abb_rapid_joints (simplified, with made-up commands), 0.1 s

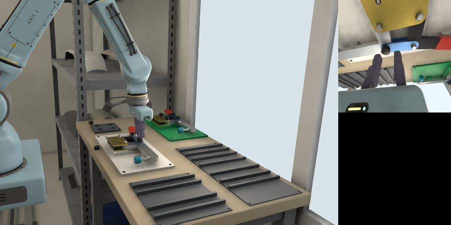R joints 0 26 -1 126 -6 30 -10, 469 -10 60, 5 0 -100, 0 100 0, 26. Torso joints 529. Base. Camera 160 -897 352, 41 88 -24, 91 -42 3
MoveAbsJ [0.4,26.3,-1.3,125.6,-5.6,29.5,-10.5], v10, fine, tool0;
g_MoveTo 26.1;
Set_torso [529.1];
Set_base [0.0,0.0,0.0];

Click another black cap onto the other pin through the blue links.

MoveAbsJ [-6.4,26.6,-2.2,122.3,-6.8,33.2,-5.5], v300, fine, tool0;
Set_base [0.0,-0.1,0.0];
